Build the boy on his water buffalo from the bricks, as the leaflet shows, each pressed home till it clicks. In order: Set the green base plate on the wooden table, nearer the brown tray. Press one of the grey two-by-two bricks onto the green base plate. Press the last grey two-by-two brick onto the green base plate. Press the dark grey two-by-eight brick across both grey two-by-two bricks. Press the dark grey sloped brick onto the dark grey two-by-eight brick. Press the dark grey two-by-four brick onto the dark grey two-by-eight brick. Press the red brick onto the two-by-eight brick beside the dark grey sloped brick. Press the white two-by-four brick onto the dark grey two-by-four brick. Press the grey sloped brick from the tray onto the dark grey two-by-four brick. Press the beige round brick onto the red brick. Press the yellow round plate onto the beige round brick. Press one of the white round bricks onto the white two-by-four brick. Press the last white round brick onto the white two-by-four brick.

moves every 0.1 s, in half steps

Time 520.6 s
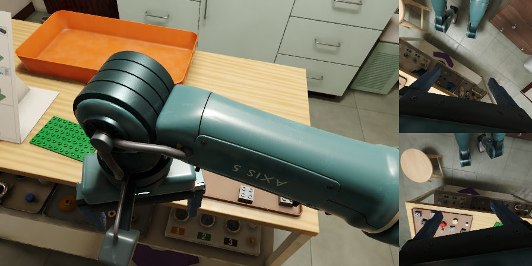C551 R489594288499600500402499482110e559551263 L415596264500600499402500481110e347554234

hold
B505500500
B517500500
B532500500
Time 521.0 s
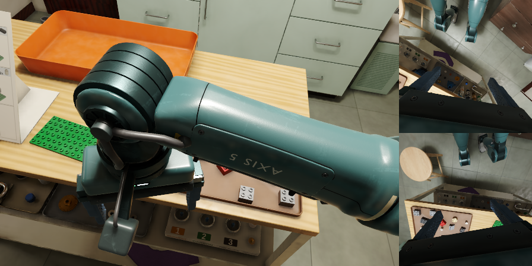C551 R488593293499600501402499482110e558551266 L414596268500600500402500481110e347554237

B545500500
B552500500
B555500500
B551500500
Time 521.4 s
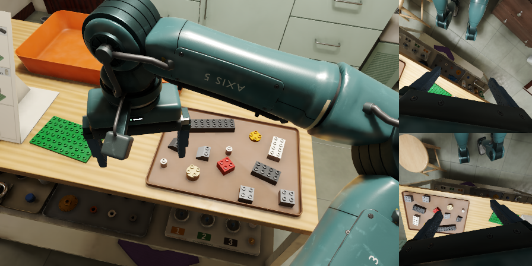C551 R484594316499600500402499482110e554551287 L410596291500600499402500481110e343554259

B543500500
B530500500
B515500500
hold
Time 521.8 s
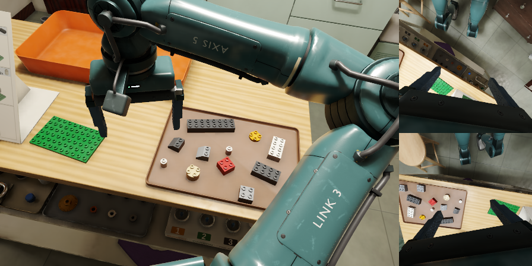C551 R481594327500600500402499482110e552551302 L407596303500600499402500481110e340554273

hold
hold
hold
hold
hold
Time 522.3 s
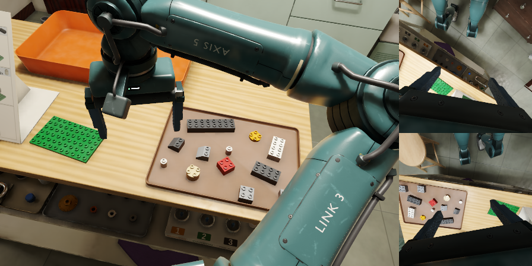C551 R482594326499600500402500482110e552551301 L408596302500600499402500481110e340554272

R496502502500506500500
R489506507500514500500
R479514514500526500500
R470520521500536500500
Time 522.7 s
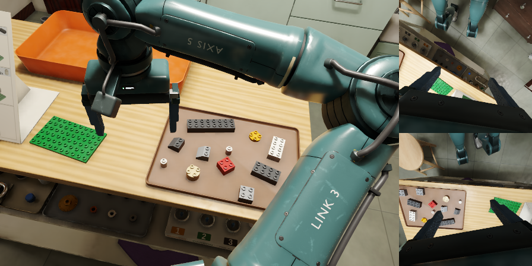C551 R479595328499600500400499493110e550550303 L408596302500600499402500481110e340554273

R460524528500548500500
R455528530500556500500e456486522
R453530530500558500500e452486521
R453528532502558500500e450490521
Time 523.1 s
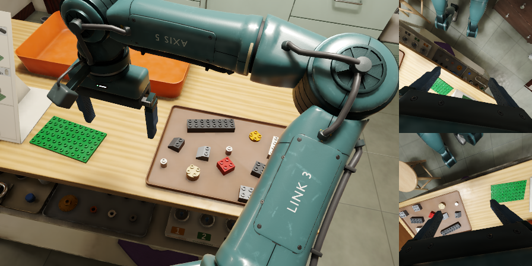C551 R470601334500600500405500533110e540548308 L408596302500600499402500481110e340553273

R453530532502560500500e448494521
R453530532500560500500e448496521
R453530532500560500500e448498519
R453528532502560500500e445500517
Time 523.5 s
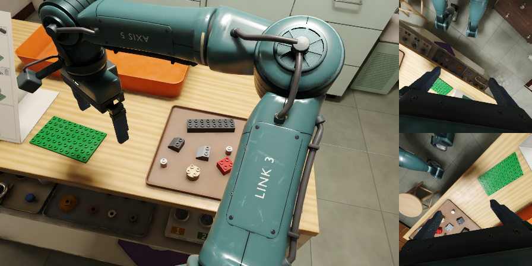C551 R459608342500600500430500571110e528547312 L408596302500600499402500481110e340554273

R453528532502560500500e445502517
R453530532500560502500e445504515
R453532530500558502500
R455532530502558500500
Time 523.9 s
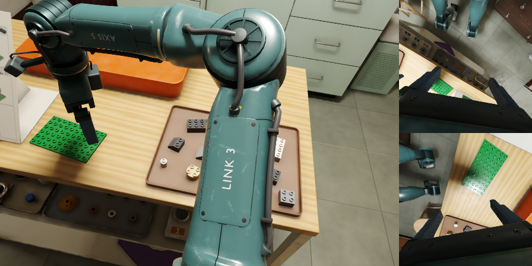C551 R449614349500600500469500595110e515548316 L408596302500600499402500481110e340554273

R457534530502560500500
R458538528500560500500
R464546525500558500500
R470552521502554500500
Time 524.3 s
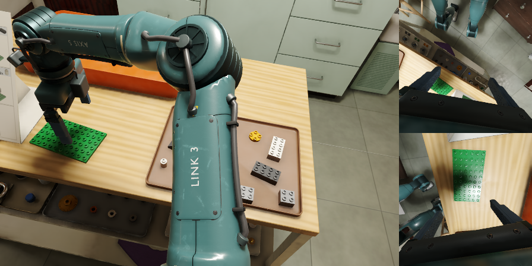C551 R440623355500600500514500599110e503552319 L407596302500600499402500481110e340554273

R475560516502542500500
R483562512500524502500
R493550507500510502500
R496530502
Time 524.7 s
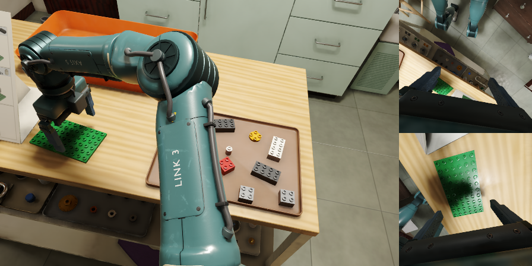C551 R436636358500600500535500594110e498559321 L408596302500600499402500481110e340554273

R498512500
R500504500
hold
hold
hold
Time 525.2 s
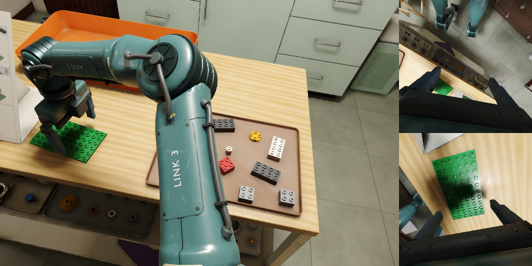C551 R435637358500600500535500594110e497560321 L408596302500600499402500481110e340554273

R500504500
R500510500
R500520498e492502501
R500526498
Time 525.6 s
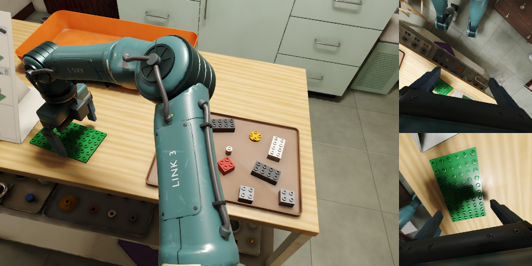C551 R435641358500600500535500594110e497560321 L408596302500600499402500481110e340554273

R500528498500498500500
R502530500
R500522500
R500512500
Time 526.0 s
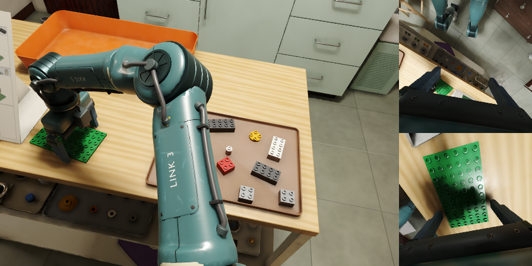C551 R435646357500600500534500594110e496563322 L408596302500600499402500481110e340554273

R500504500
R500502500
R500500500500500500467
hold
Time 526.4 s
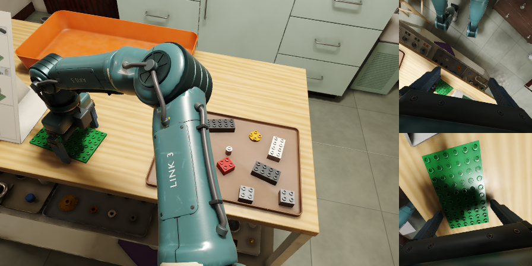C551 R436646357500600500534500594106e496563322 L407596302500600499402500481110e340554273

hold
hold
hold
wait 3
R500494500
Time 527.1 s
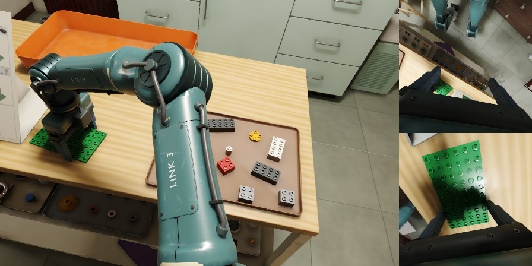C551 R436646357500600500534500594094e496563322 L407596302500600499402500481110e340553273

R502486500
R514476497
R528472495
R549480491
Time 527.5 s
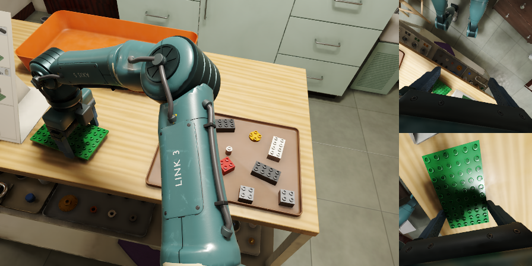C551 R439642357500600500534500594094e499560322 L407596302500600499402500481110e340553273

R569492488
R577498487e578490495
R575500489e576502495
R559510491e558508497
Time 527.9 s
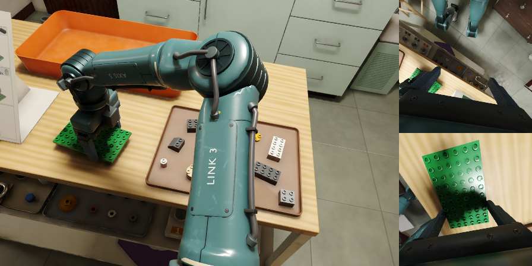C551 R454641354500600500534500594094e516558320 L408596302500600499402500481110e340554273

R539520492e540516500
R520522496e522520504
R508518499e511520505
R502514500
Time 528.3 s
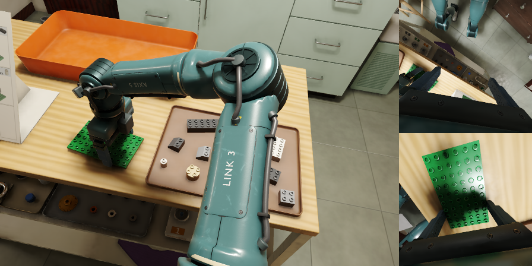C551 R460645353500600500534500594094e522561321 L408596302500600499402500481110e340554273

R500512500
hold
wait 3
R500500500
R500498500500500500510
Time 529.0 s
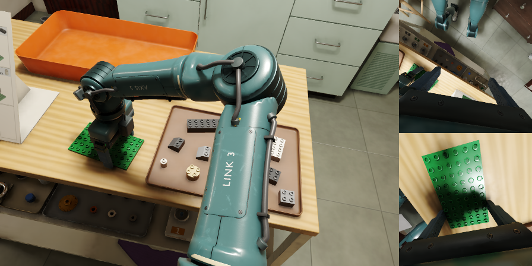C551 R460646353500600500534500594094e521562321 L408596302500600499402500481110e340554273

hold
hold
hold
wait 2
R502490500
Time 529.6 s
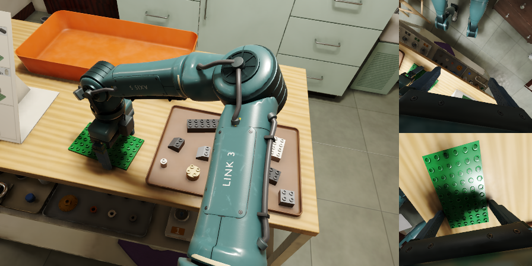C551 R460646353500600500534500594104e522562321 L408596302500600499402500481110e340554273

R506478499
R518460494
R533450487500498500500
R558456477500496500500
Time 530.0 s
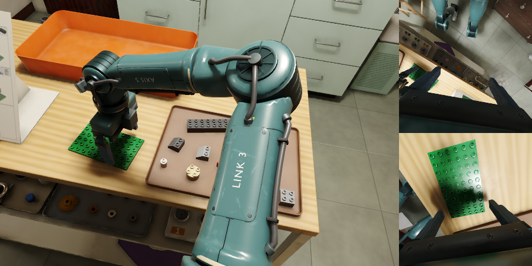C551 R464638352500600500533500594104e527558318 L407596302500600499402500481110e340554273

R583470466500496500460
R595480461500496500460
R597486461498496498460e600516451
R599488461500496498460
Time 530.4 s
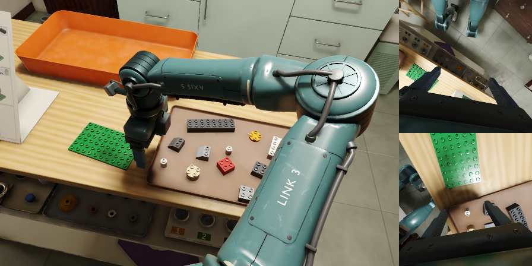C551 R484633344500600500530500595082e547558309 L407596302500600499402500481110e340554273

R597488463500496500462e595534437
R597486461498494500500e590544431
R599486463
R599488463500496498500
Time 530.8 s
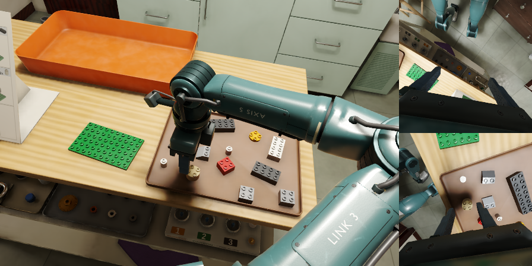C551 R506630335500600500527500596046e568567293 L408596302500600499402500481110e340554273

R597488463500494498500
R599488461
R595490463500496498500
R581504468500496498500
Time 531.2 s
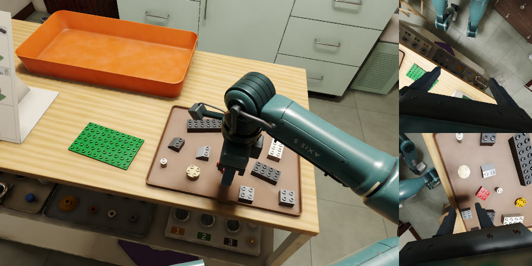C551 R527628327500600501524499597044e580580274 L408596302500600499402500481110e340554273

R566516476498496500500
R539522486
R516522495
R506514499500500498500
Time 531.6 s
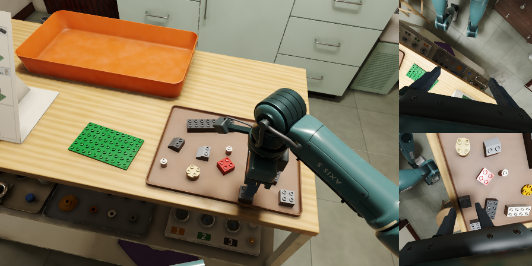C551 R537632323500600500522500598044e583588265 L408596302500600499402500481110e340554273

hold
hold
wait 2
R498504500
R498512500
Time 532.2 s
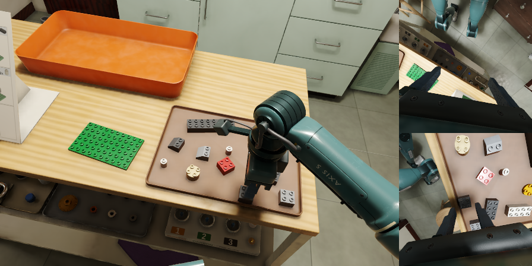C551 R537633323500600500522500598044e583588265 L408596302500600499402500481110e340553273

R500522498
R500532498500502500500
R498536498
R500534500
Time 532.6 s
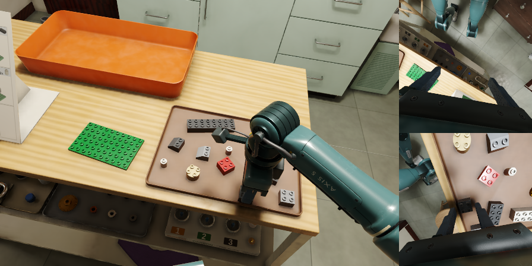C551 R537639323500600500523500597044e583589264 L408596302500600499402500481110e340553273

R500524500
R500516500
hold
hold
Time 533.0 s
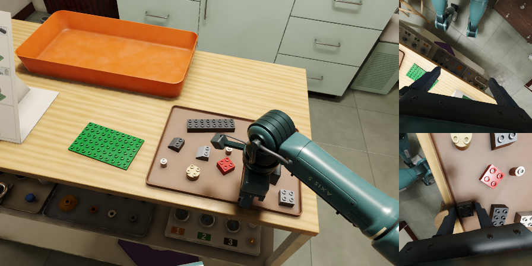C551 R537643323500600500523500597044e583589264 L408596302500600499402500481110e340554273

R500500500500500500460
R500500500500500500460
R500500500500500500460
R500500500500500500465
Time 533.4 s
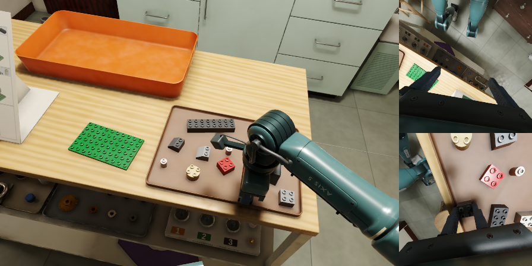C551 R537643323500600500523500597031e583589264 L408596302500600499402500481110e340554273

hold
hold
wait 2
R500490500
R500478500
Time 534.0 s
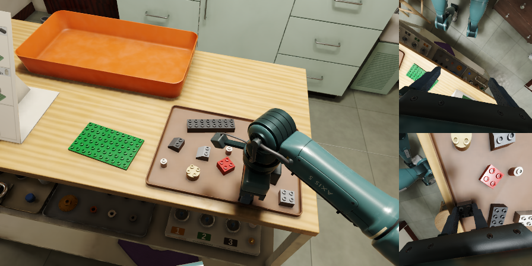C551 R537641323500600500523500597030e583589264 L408596302500600499402500481110e340554273

R494460503
R485446507
R457450516500502498500
R430464527500504498500
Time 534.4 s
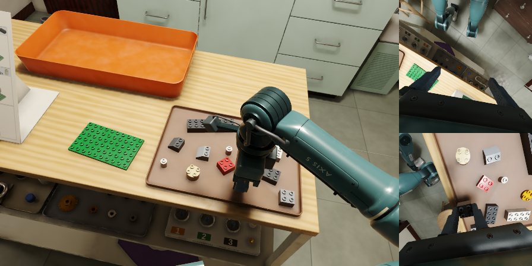C551 R530631326501600500524500597030e582585269 L408596302500600499402500481110e340554273

R413482534500504500500
R409496536500504502500
R407504539500504502500
R405506539500504502500
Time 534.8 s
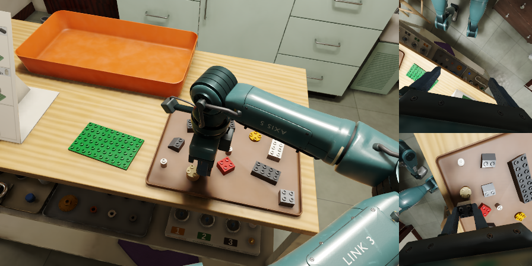C551 R509630334501600500527500596030e572572288 L408596302500600499402500481110e340553273

R405504537500504502500
R407504537500504500500
R407504539502504500500
R407504539502504502500
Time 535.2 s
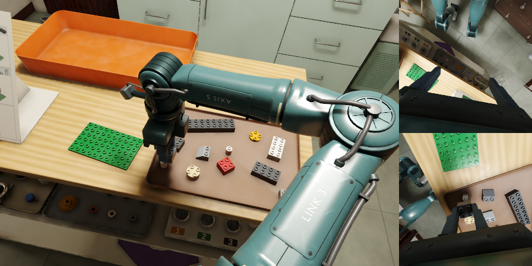C551 R488631342501600500530500595030e556566306 L407596302500600499402500481110e340553273

R407504539502504502500e419484554
R407504539500504500500e410486550
R409504536500504500500
R413508536
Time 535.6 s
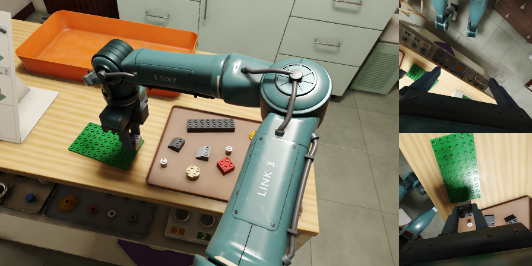C551 R468632351501600500533500594030e536563317 L407596302500600499402500481110e340553273

R428518529502502502500
R446528521
R471528513500502500500
R488522505
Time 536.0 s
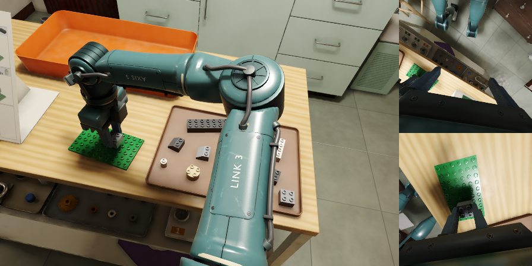C551 R457638355501600500534500594030e523567322 L407596302500600499402500481110e340553273

R498512502
hold
hold
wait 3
R504504498
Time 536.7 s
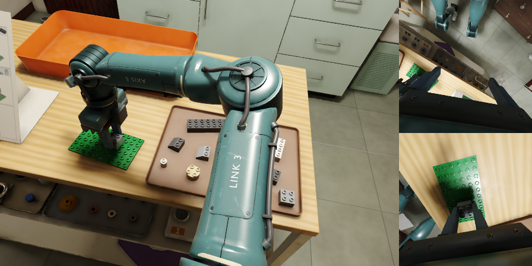C551 R457639355501600500534500594030e523568322 L408596302500600499402500481110e340553273

R506508495
R506510495
R506508497
R504508498
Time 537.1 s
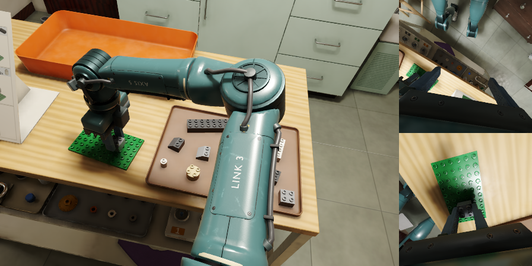C551 R459640354501600500534500594030e524568322 L407596302500600499402500481110e340553273

R502506498
R502504498
R502504500
R500508500
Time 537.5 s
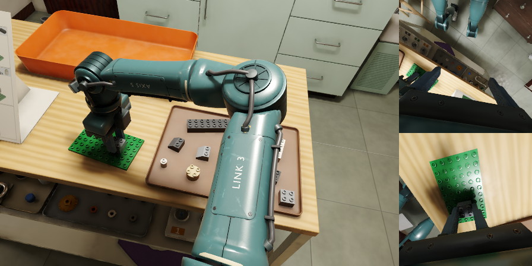C551 R459641354501600500534500594030e525569322 L407596302500600499402500481110e340553273

R500514500
R500520500
R500524500
R500522500
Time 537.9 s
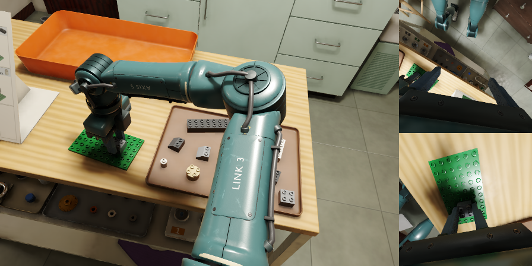C551 R459642354500600500534500594030e525569322 L408596302500600500402500481110e340553273

hold
hold
R500510500
R500502500500500500512
R500500500
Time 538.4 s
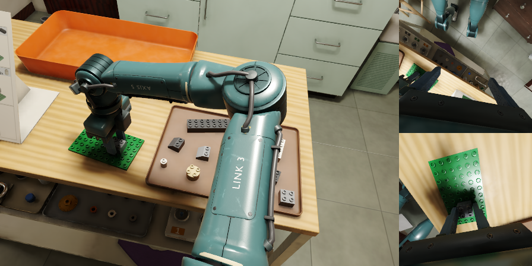C551 R459642354500600500534500594039e525569322 L407596302500600499402500481110e340554273

R500498500
hold
hold
hold
R500488500
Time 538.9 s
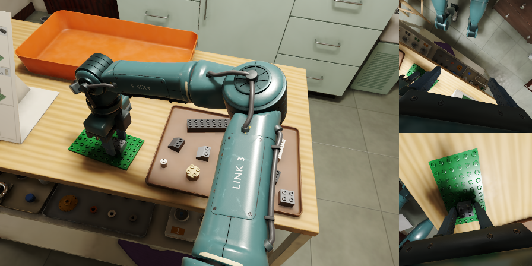C551 R459642354500600500534500594042e525569322 L407596302500600499402500481110e340553273

R504476500
R518462494
R535452489500498500500e534470481
R562460480500496500500
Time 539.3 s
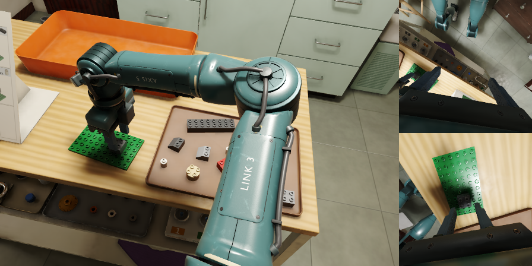C551 R463634353500600501534499594042e529565320 L407596302500600499402500481110e340554273

R586478472500496500503
R598490469500496500500
R601494467498496500500
R601496467498496500500
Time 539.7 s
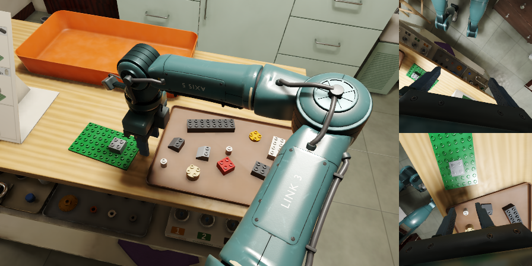C551 R484631346500600501531500595045e549565310 L408596302500600499402500481110e340554273

R599498467500496498500e584514436
R600498469500494498500e576518433
R600498469e574528427
R600498469498496500500e569536421
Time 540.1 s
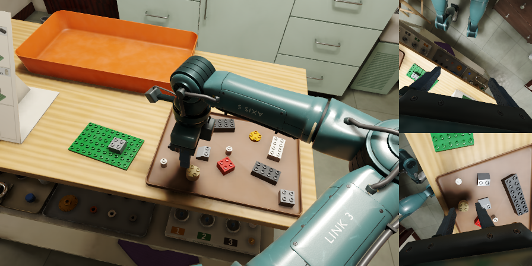C551 R503630340500600501527499596045e567570295 L407596302500600499402500481110e340554273

R600498469500494500500e561542418
R600496469500494498500e553546417
R601496467498496498500
R602498469500496498500
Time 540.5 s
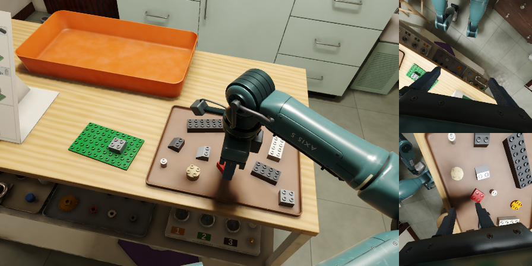C551 R528630331500600500524500597045e579580276 L407596302500600499402500481110e340554273

R600498469500496498500
R600496469500496498500
R598500471500496500500
R584512476500496500500e503544445
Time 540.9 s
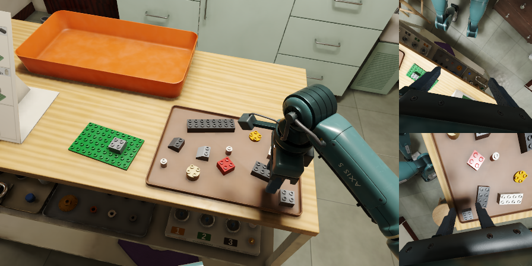C551 R550629324499600501520499598045e584592258 L407596302500600499402500481110e340554273

R565522482498496498500e500538460
R537524491e500522476
R516522497e501506486
R504514500
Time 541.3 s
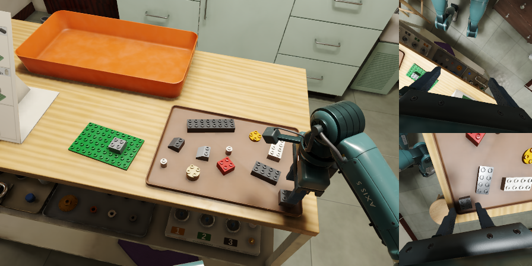C551 R560634321500600500518500598045e584597252 L407596302500600499402500481110e340554273

hold
hold
hold
hold
R500504500
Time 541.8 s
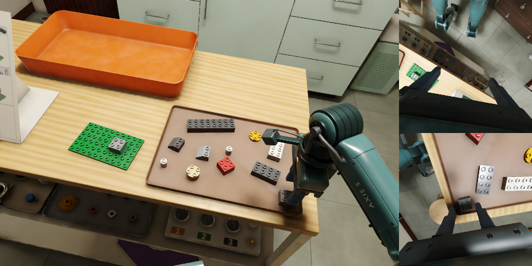C551 R560635321500600500519500598045e584597252 L408596302500600499402500481110e340554273

R500508500
R498516500
R498524500502498500500
R500528500
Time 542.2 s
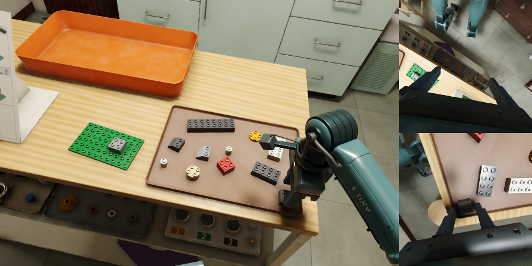C551 R559639321500600501518499598045e584597251 L407596302500600499402500481110e340553273

R500526500
R500518500
R500512500
hold
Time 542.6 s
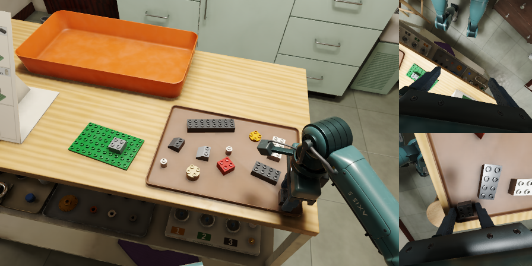C551 R559643321500600501518499598045e584597250 L408596302500600499402500481110e340553273

hold
R500500500500502500460
R500500500500500500460
R500500500500500500460
